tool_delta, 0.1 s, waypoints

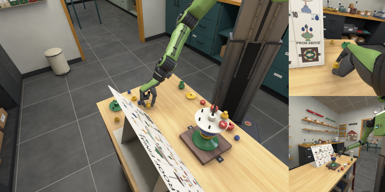R -27 601 593, 0 91 -41, -100 0 0, 10, tips 15 29 124, 15 64 125, 6 44 70, -10 41 61. Camera 1403, -5 67 74, 100 8 0

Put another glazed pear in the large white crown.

R540469470501500498490t500506499i500495499m500500497r500501498
